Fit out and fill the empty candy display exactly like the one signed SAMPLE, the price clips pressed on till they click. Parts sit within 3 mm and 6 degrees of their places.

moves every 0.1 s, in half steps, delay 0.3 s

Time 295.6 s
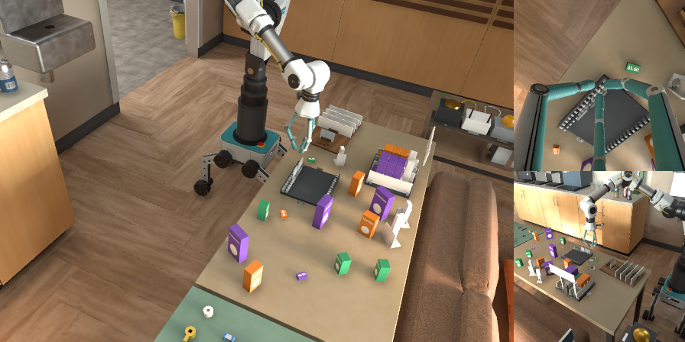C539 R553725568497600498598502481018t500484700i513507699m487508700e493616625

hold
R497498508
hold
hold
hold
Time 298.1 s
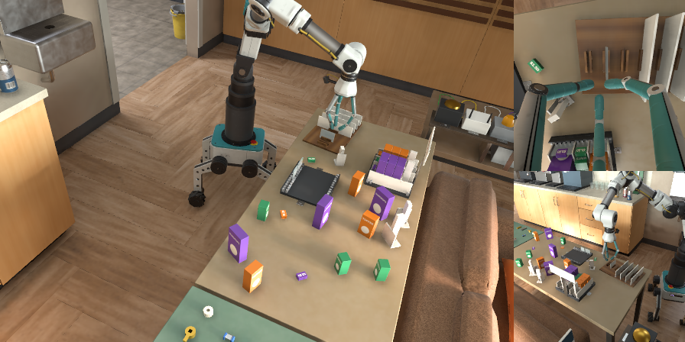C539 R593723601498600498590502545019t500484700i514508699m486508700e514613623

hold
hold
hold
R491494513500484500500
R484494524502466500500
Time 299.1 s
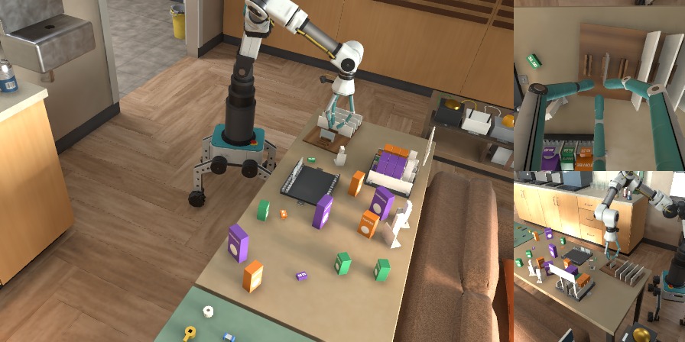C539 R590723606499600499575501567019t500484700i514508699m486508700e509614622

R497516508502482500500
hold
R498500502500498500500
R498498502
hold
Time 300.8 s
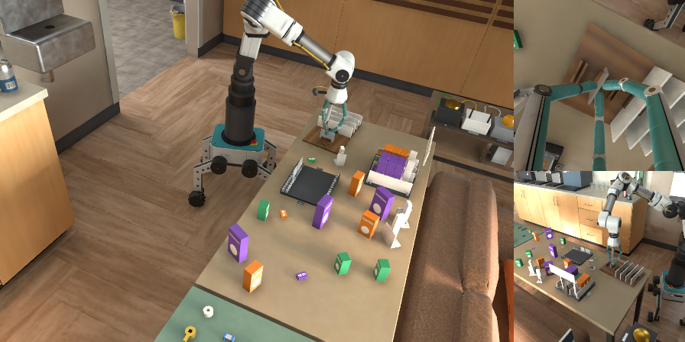C539 R589734609500600500553500585009t500490700i510506699m491505700e508621618

Ri495497499
R498496502t500506498i495496497m507495497
R498482502t500512496i490493494m514491495
R498460502500502500500t500516494i485490492m519489492
R498420502500510500500t500514495i484490492
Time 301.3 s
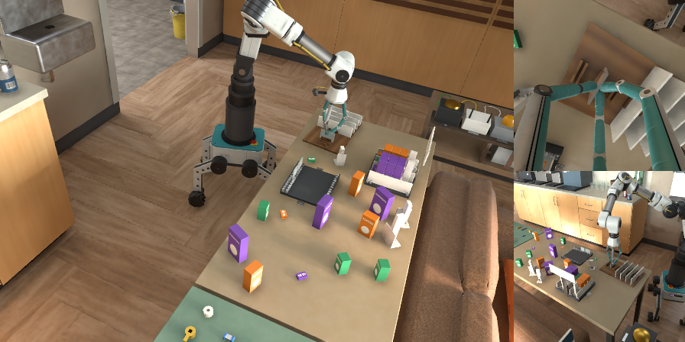C539 R589734609500600500553500585004t500489700i505504700m492505699e508621618

R496388498500520500500
R481380474500532500500
R465394443500544500500
R443428407500554500500
R429460380500560500500e462502504
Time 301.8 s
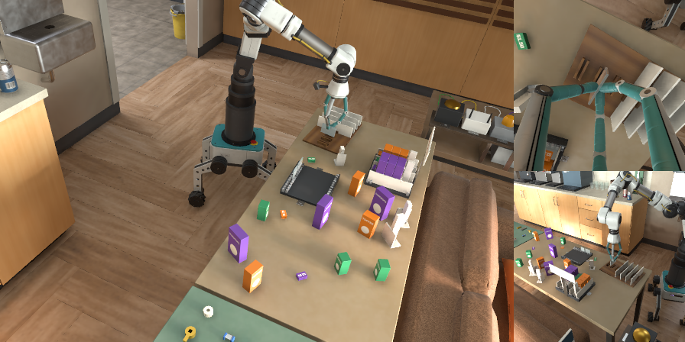C539 R588723609500600500558500582000t500492699i504503699m496504699e505614622

R417482365500564500500
R414494357500566500500
R412496355498570500500
R412498355498570502500
R412496355498570502500
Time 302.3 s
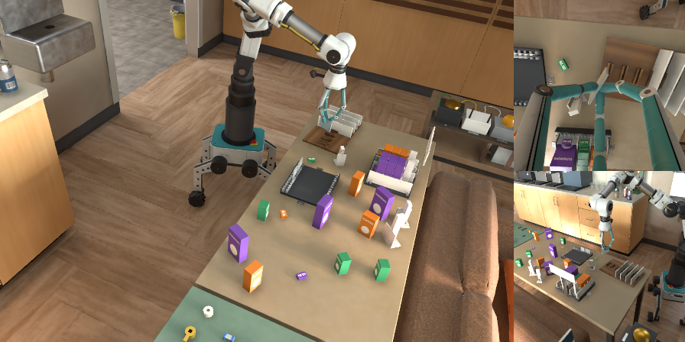C539 R577712589500600501583499556000t500492699i504503699m496504699e498612624

R412496355498570502500
R412496353498570500500
R412498355498568500500
R412502357498566500500
R417514365498562500500
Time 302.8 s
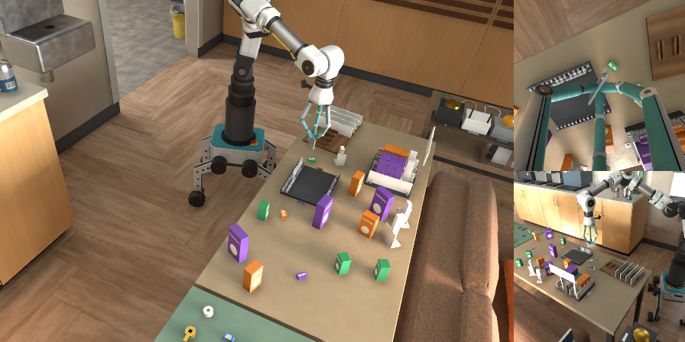C539 R561712560500600501599500512000t500492699i504503699m496504699e498617621

R436550399498556502500
R458586438496550502500
R479596474496538502500
R489580491496524500500
R496548500
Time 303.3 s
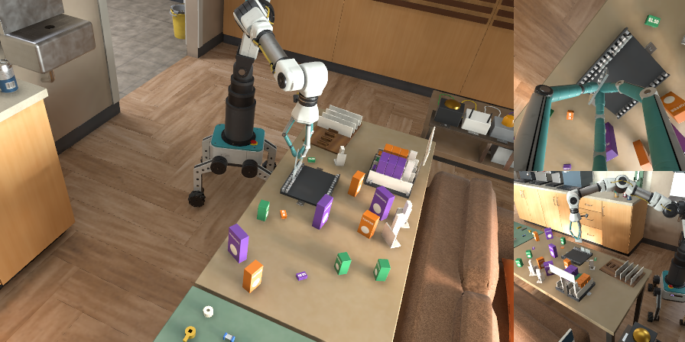C539 R546716535500600501595500470000t500492699i504503699m496504699e504631614

hold
hold
hold
hold
hold
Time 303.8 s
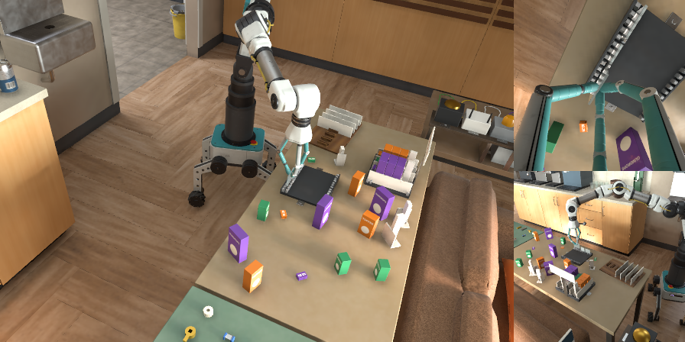C539 R545729532500600500590500457000t500492699i504503699m496504699e504635612

R499500506498502502500e505522493
R497504508
R497508508496502502500
R499510506
R498510504
R498512504
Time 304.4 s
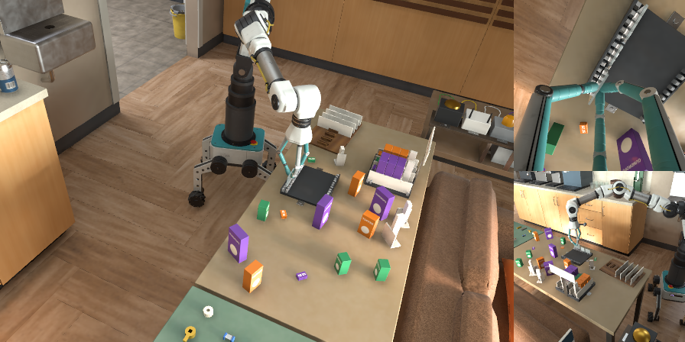C539 R545730532499600499590501457000t500492699i504503699m496504699e504635612

R498514504
R496514504500500500500
R496510504
R498508504
hold
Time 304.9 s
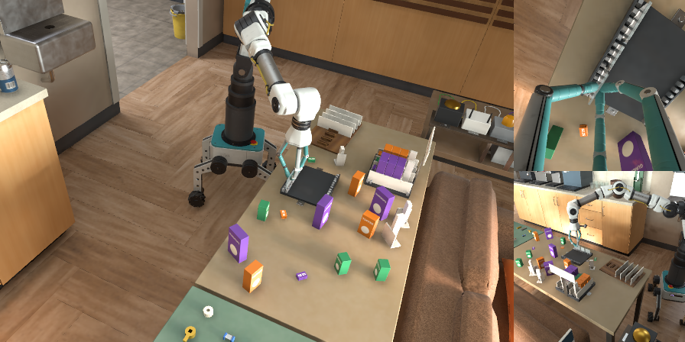C539 R545733532498600498590501456000t500492699i504503699m496504699e504636612

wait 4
Rt500507498i492495497m508495497
Rt500499500i500500501m500500501
Ri501500500m499500500
Rt500499500i501500500m499500500
Rt500498500i502501499m498501499
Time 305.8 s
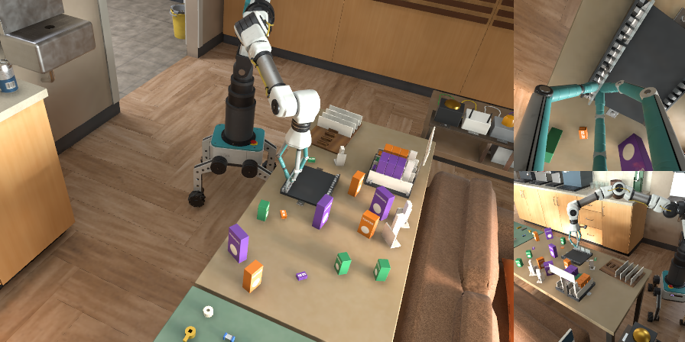C539 R545734532498600498590501456002t500491699i505504699m495504699e504637612

Rt500498500
Rt500497500i503501500m497501500
Rt500499500i504502500m497501500
R498486504m497501500
R499470506i503501500
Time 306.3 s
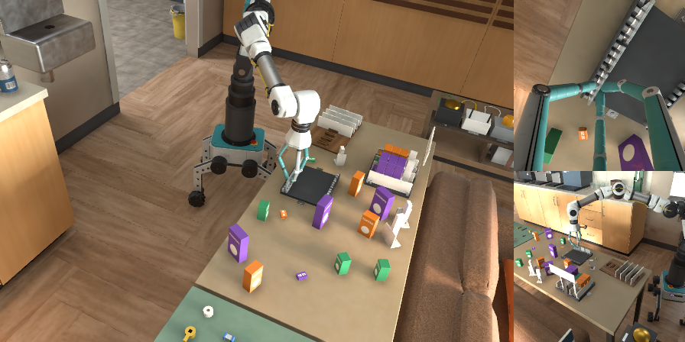C539 R545735533498600498590501456008t500487699i507505699m492506699e504637612

R508448521496480500500t500495500i506503500m494503500
R520428544488448503500t500489500i510505500m489506500
R535424571480414506500t500489500i510505500
R545438592475390508500
R552460604473380515500m497501500
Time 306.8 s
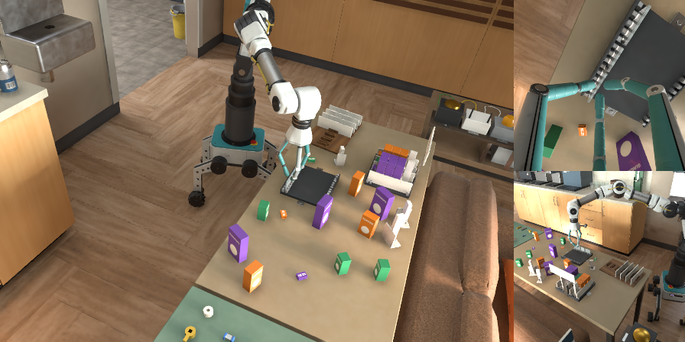C539 R545731533498600498592501460019t500484699i514508699m487508699e503635613

R554480607472376519500e464440542
R556490607472376525500e477452534
R556496605471376529500e489458529
R556502603471378535500e506460526
R554514605471380539500
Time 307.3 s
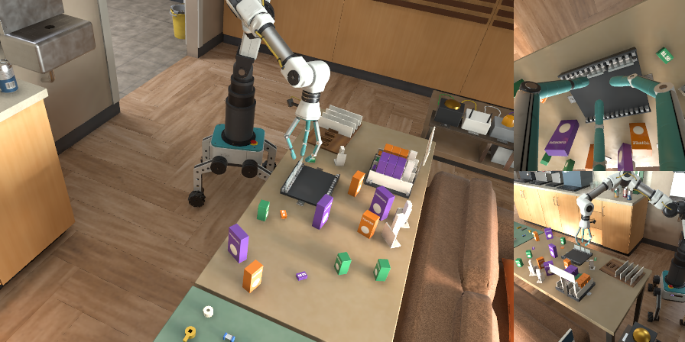C539 R555721551498597477592510538038t500475699i522513699m478513699e494614624

R551536600472384545500
R547562590472388547500
R535576571476406542500
R522574546481432532500
R510556525490458519500
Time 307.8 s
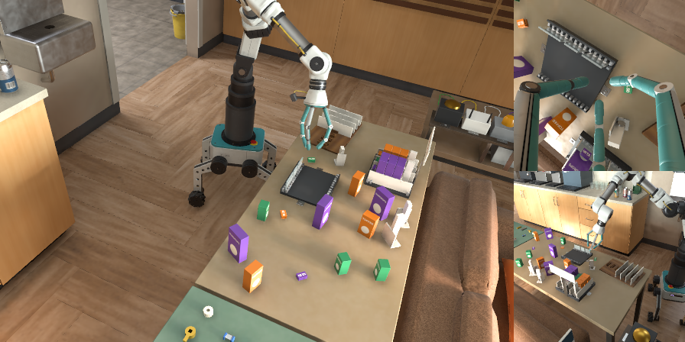C539 R566725569500590457532541586038t500475699i522513699m478513699e500605629

R503534512
R499516506498492504500
hold
R498498502
hold
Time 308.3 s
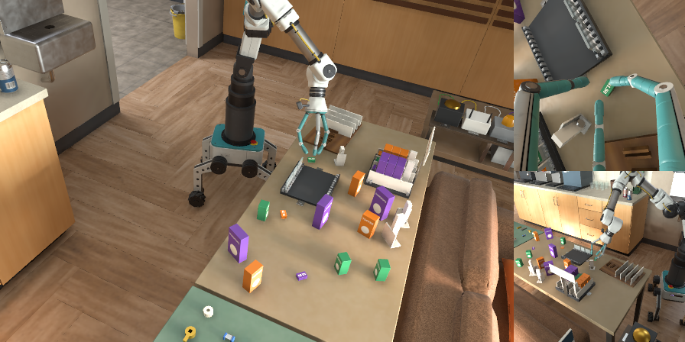C539 R569736574501587450498550587038t500475699i522513699m478513699e509607627

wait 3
R500496502
hold
hold
R498496504
hold
hold
R498496502
R498500502
R498510500
R498524500500502500500
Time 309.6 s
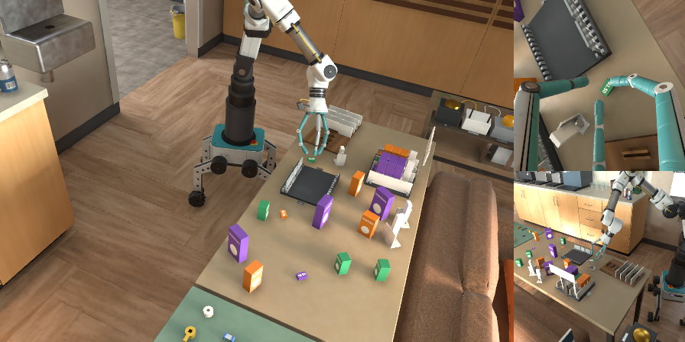C539 R569736574501587450498550587038t500475699i522513699m478513699e509607627

R498532500
R498534500
R498524502
hold
hold
hold
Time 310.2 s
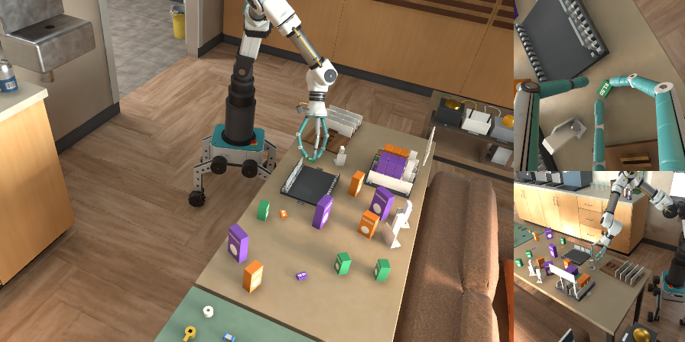C539 R569741574500587450498550587038t500475699i522513699m478513699e511610624

R498498502
hold
Rt500502500i498499500m502500500
Rt500504500i496498500m503499500
Rt500504500
Rt500504500i497498500m503498500
Rt500504500i500501500m499501500
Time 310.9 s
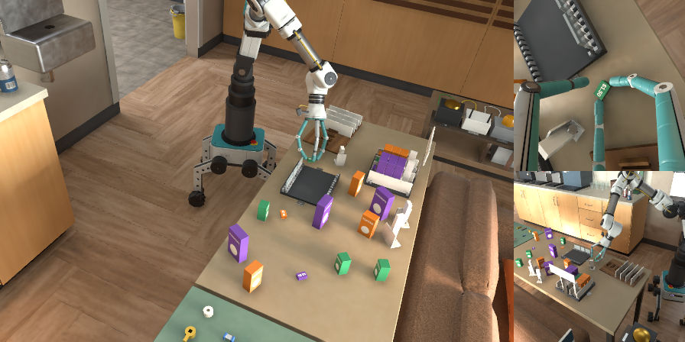C539 R569742574500587450498550587034t500477699i520511699m479512699e511611624

Rt500504500
Rt500504500m499501500
Rt500504500
Rt500504500
Rt500504500
Rt500504500
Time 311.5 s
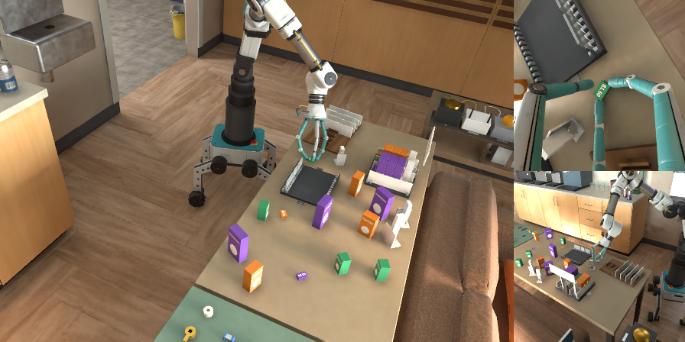C539 R569742574500587450498550587029t500484699i519512699m479512699e511611624

Rt500504500
Rt500504500
Rt500504500
Rt500504500
Rt500504500
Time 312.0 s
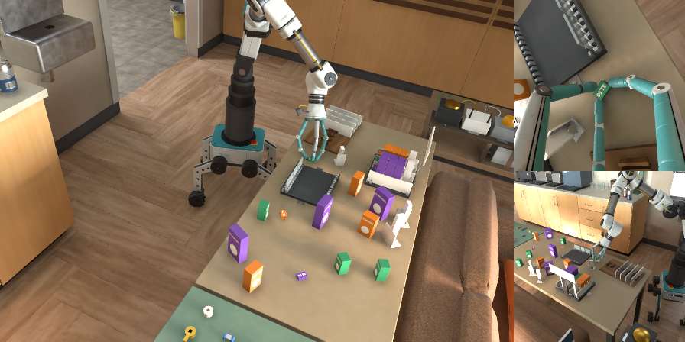C539 R569742574500587450498550587024t500491699i519512699m479512699e511611624

Rt500501500i498498500m502499500
Rt500505498i492495498m508496498
R498496502500500498500i491494498m509495498
R498484502499504494500t500506497i491495497m509495497
R496468498501512486500t500506498i489496497m511495497
R489448493503530466500t500507498i488496497m512495497
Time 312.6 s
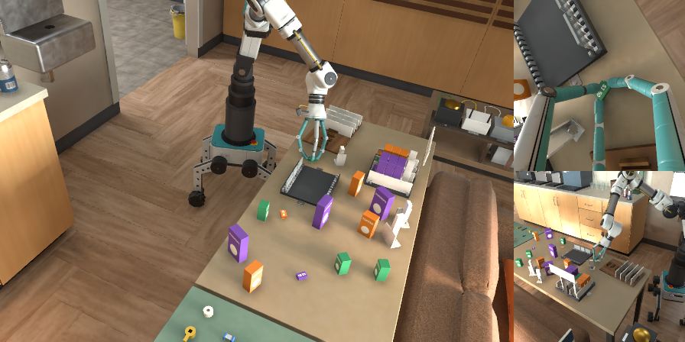C539 R569742574501587450498550587017t500497698i518509699m481510699e511611624

R481434488505548443500t500506498i488496496
R470432479511566423500i488495496
R461438469516574412500
R454450462524578409500
R452460456530578409500
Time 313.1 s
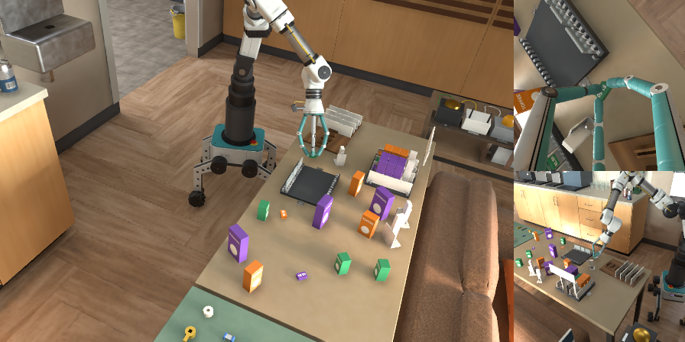C539 R568733572512586451528545585016t500498698i517509699m481510699e500606629

R449470452536576408500
R449478448540574410500
R447484447546572409500e337630513
R447490445552570411500i488496497m513496497e343654517
R445496445560568412500e359670519
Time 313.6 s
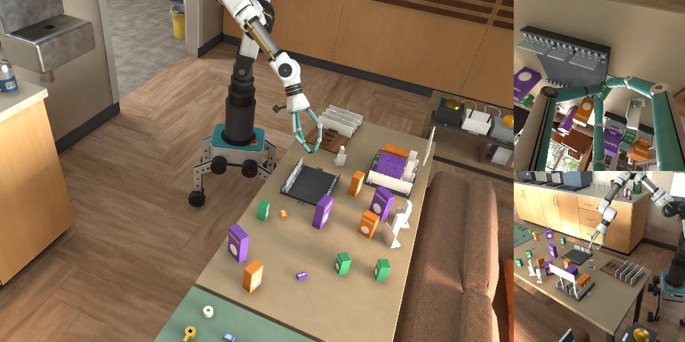C539 R561726564538580454581495559016t500498698i517509699m481510699e473612635

R444502443564564416500
R444510441569560417500
R449520445567552423500t500505498i487496496m513495496
R460528458555538441500
R475532472536526460500
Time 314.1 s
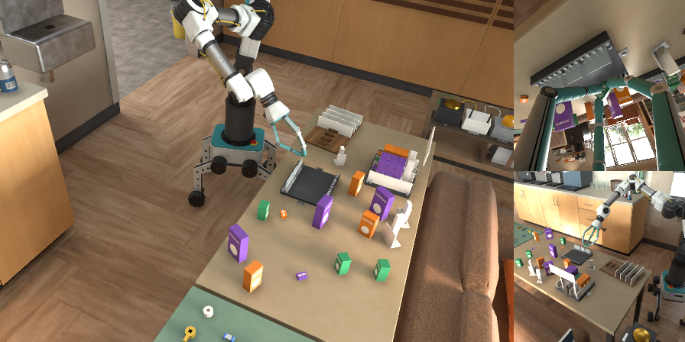C539 R552724552562568461576435506016t500498698i517509699m481510699e446641639

R489524487
hold
hold
hold
R500498502500500500500
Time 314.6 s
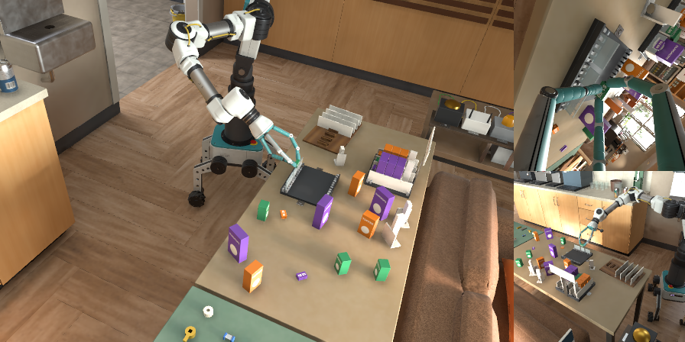C539 R547729547573559465554419475016t500498698i517510699m481510699e440661641

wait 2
R498500502497500490500t500504499i486497496m514495496
R498502502492500481500
R496506502487500471500
R498506504485498467500
R500508504485498467500
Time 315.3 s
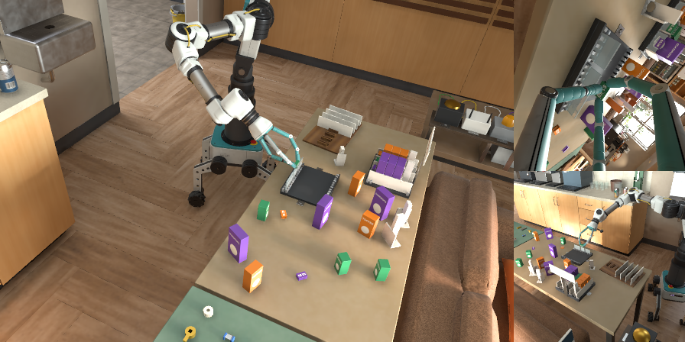C539 R547729546574558465552418475016t500498698i517510699m481510699e439665642

R500510504487498469500
R500510502490500477500
R500510504
R500510504
R500510504
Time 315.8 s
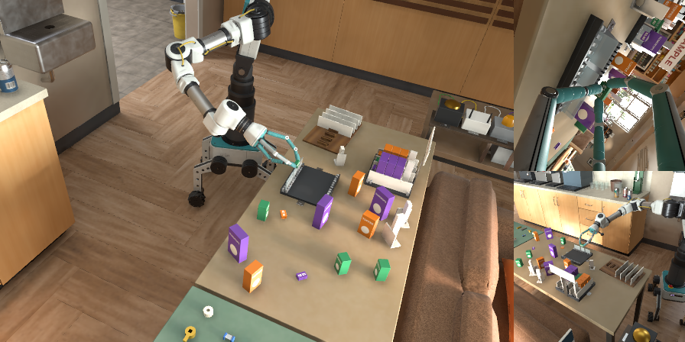C539 R547730546584538461534407484016t500498699i517510699m481510699e437690650

R500510502
R500510502t500503499i486496496m515496496
R500510500
R500510502t500502499i490497497m511497497
R500510502t500499500i496499499m504499499
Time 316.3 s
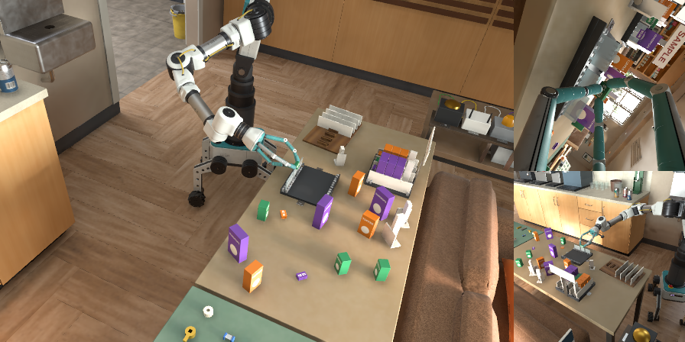C539 R548732547585534460530406485016t500498699i517510699m481510699e437695652

Rt500498501i501500500m499499500
Rt500497501m499500500
Rt500497500i501501500m498501500
Rt500496500i501501500m498501500
Ri502502500m498501500
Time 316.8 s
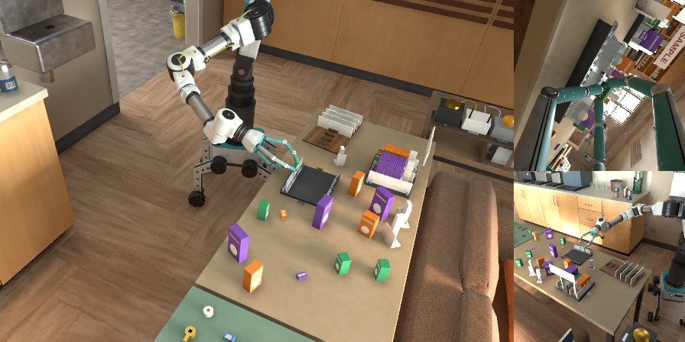C539 R548734546585533460530406485017t500499698i519510699m480511699e438696652

Rt500496500i501501500m499501500
R500494502502500502500t500491501m501500500
R500480500507500515500t500490501i498499500m503499500e499442472
R504464500515500531500i497498500m504498500e499370448
R506452497520500544500t500502500i499499500m501500500e513310426
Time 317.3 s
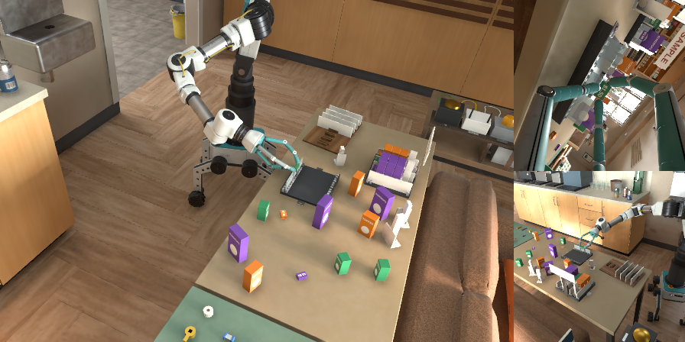C539 R548734546585534460530406485025t500493699i521512699m478512699e438696652

R512454499525500554500i496497500m505498500e540278414
R514466501528500562500i492495500m509495500e572282411
R518476500530500567500t500503499i496498499m504498499e602306410
R516486499530500563500t500500501i499500500m501500500e609354420
R510492499520502544500t500499500i497499500m503499500e585414442
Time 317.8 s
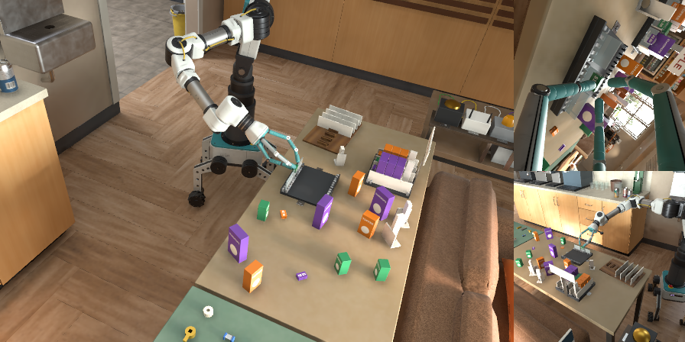C539 R547729546575556465551417475021t500488699i517509699m483510699e440663640

R504496500512502525500t500502499i496497499m505497499e549464467
Rt500500499i500500501m500500501
Ri501500500m499500500
Rt500503500i496498499m504497499
Rt500508498i489494496m511493496
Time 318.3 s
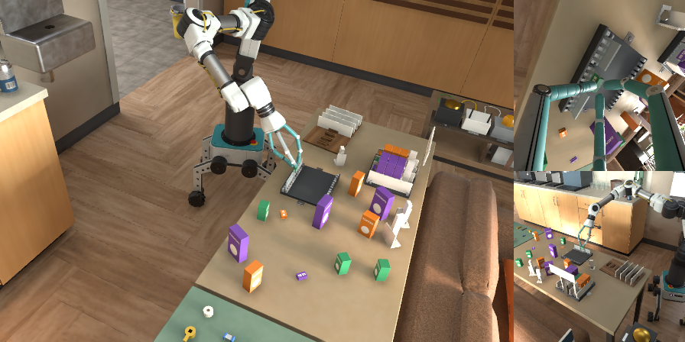C539 R548729546552582475574442465010t500490699i510506698m490506699e454643631

Rt500508497i489494496m511494496
Rt500495501i503502502m496502502
R500500504t500494502
R500504504
R502510504
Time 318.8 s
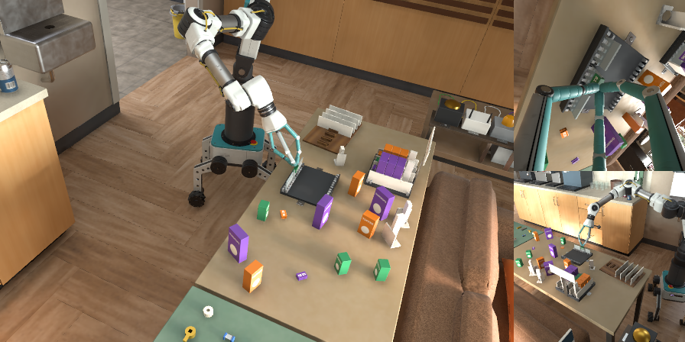C539 R548729546552582476574443464000t500494697i505503697m495503697e454643631

R500516504
R500520504i501500500
R498522504
R498526504m500498500
R498524504i501496500m500496500
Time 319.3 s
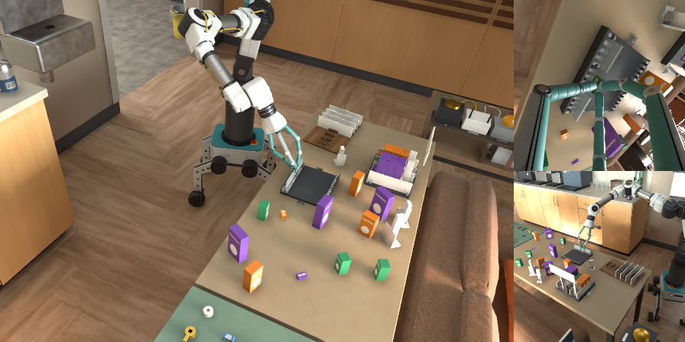C539 R548730546552582476574443464011t500488699i509507699m490507699e454644630

R498518502i501494500m500494500
R502508502i501493500m500492500
R504498500i501491500m499491500
R504490500i501490500m499490500
R502486502i501491500m499491500
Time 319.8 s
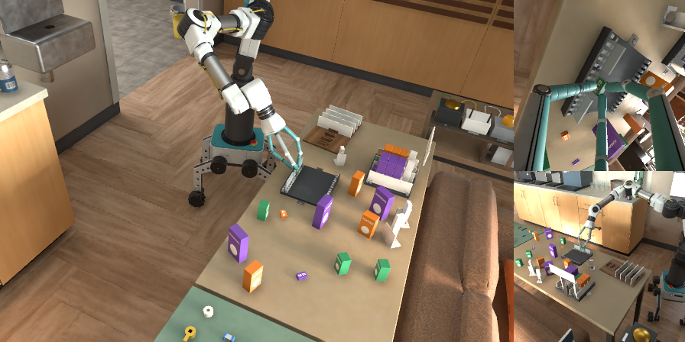C539 R548731547553581475573441465015t500488699i510511699m490511699e454645630

R500482502i501493500m499493500
R500480502
Ri500499500m499499500
R500486504i499504500m500504500
Ri499505500m500505500
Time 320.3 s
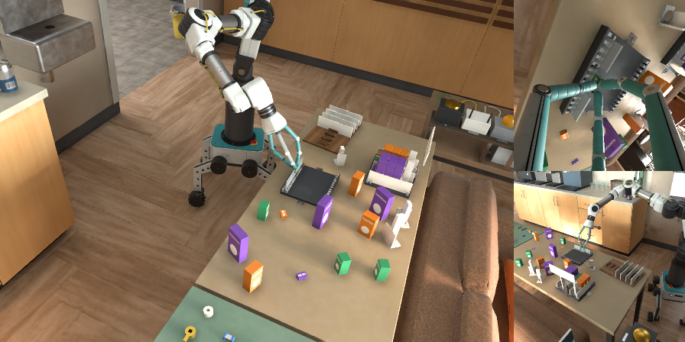C539 R548730546552582476574443465009t500488700i510502699m490502699e454643630

Ri500504500m500504500
hold
hold
hold
R505486510498496502500t500496500i503502500m497502500
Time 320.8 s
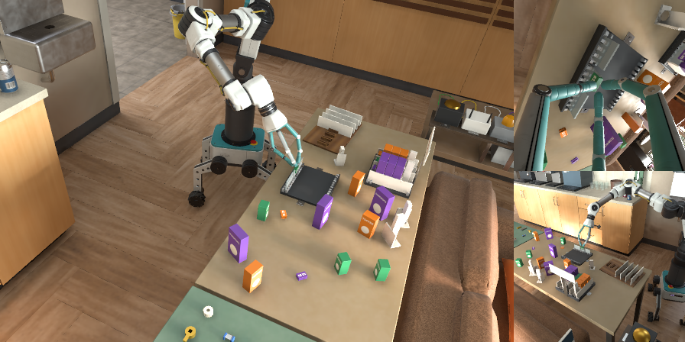C539 R549728546552582476574443464010t500488700i510505699m490505699e454642631

R512476523496492504500t500495500i504503500m496503500
R533470553493482513500e514470499
R554472585488472521500e526452498
R575478612487460529500
R586484629485450534500
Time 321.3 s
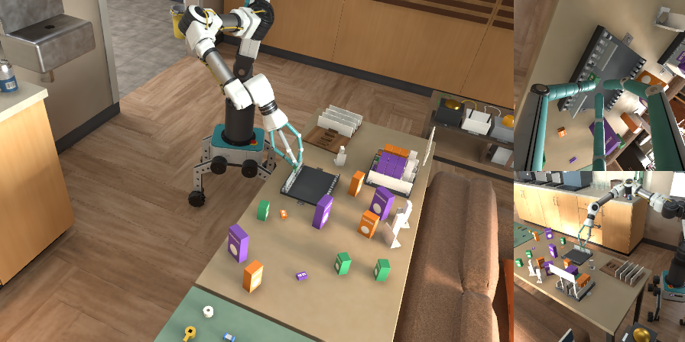C539 R549727547552582476575443466017t500485700i513507699m487507699e455641631

R591488636485442538500
R593492640485436538500e580448475
R593492640488432539500e585462468
R593492640490430539500e591478461
R591492638492428539500e598490457
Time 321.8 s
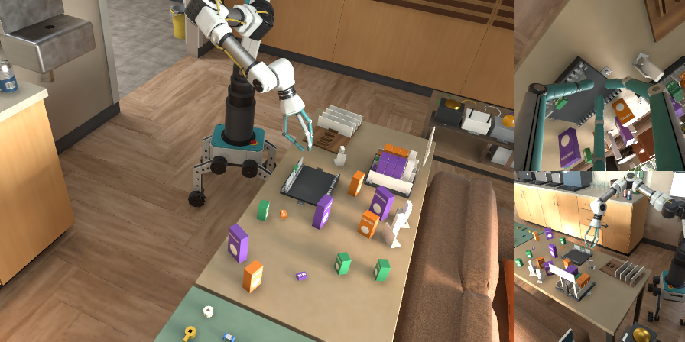C539 R563723570540590481591458496020t500483700i514508699m486508699e465625630

R593492638493428537500e606506450
R591492638497428534500
R591492640499428532500
R591492638503432530500
R589494634505436528500
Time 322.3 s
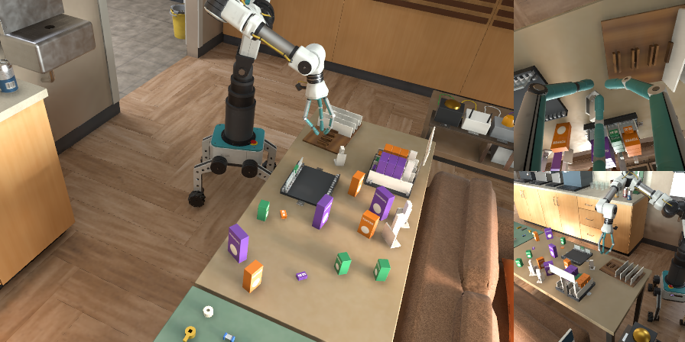C539 R581723596522597489590484541020t500483700i514508699m486508699e484622623

R580498621506444524500
R570502608506454518500e611566466
R559506591505462514500e596546479
R545516568505472510500e579526491
R529524548
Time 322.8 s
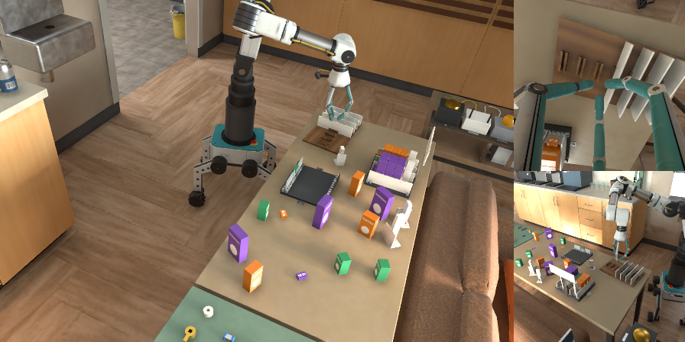C539 R597723622505600497565499576020t500483700i514508699m486508699e508632613

R515522527502490502500
R505512514
hold
hold
hold
